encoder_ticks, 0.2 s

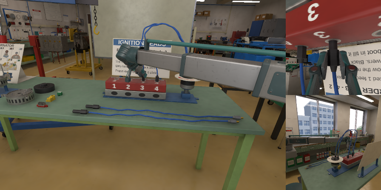R joints 34 91 207 193 -50 -84 84, 687 -639 140, -33 -70 -63, 90 -43 0, 22. Torso joints 582. Base. Camera 612 287 389, 7 -92 -38, -100 -9 3
2434,3081,207,193,1474,1094,3000,22,582,0,0,2048

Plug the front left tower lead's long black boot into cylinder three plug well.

2435,3065,208,194,1477,1103,3011,0,581,0,0,2048
